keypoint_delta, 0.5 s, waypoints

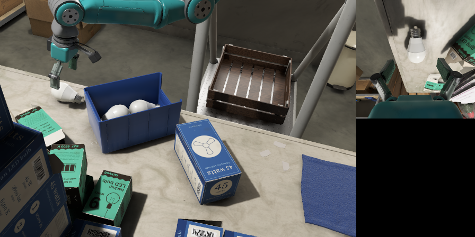R -295 627 842, -17 98 4, -25 0 -97, 96. Camera 713, 5 67 74, 100 -8 0

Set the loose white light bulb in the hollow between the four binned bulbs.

R490559501501499500499500500
